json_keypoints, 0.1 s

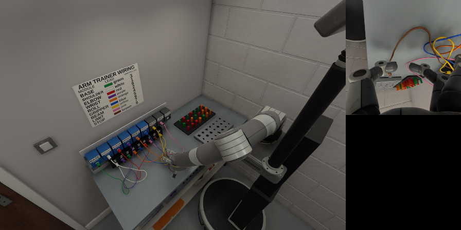R 390 303 58, 34 -40 -85, 91 37 19, 27, tips 0 -26 157, 30 124 157, 0 24 160, -30 124 157. Base. Camera -53 759 1084, 56 -49 -67, -68 -74 -2
{"arm": {"points": [349.0, 350.7, 160.2, 368.7, 294.4, 53.5, 411.1, 311.6, 62.4], "thumb": [0.0, -26.2, 157.4], "index": [30.3, 124.5, 156.5], "middle": [0.0, 23.8, 159.7], "ring": [-30.3, 124.2, 157.2]}, "base": [0.0, 0.0, 0.000]}

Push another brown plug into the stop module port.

{"arm": {"points": [348.2, 343.6, 188.0, 367.5, 287.1, 81.4, 409.9, 303.9, 90.2], "thumb": [0.0, -26.8, 157.7], "index": [30.3, 124.6, 156.4], "middle": [0.0, 24.5, 159.6], "ring": [-30.3, 124.3, 157.1]}, "base": [0.1, 0.0, 0.000]}
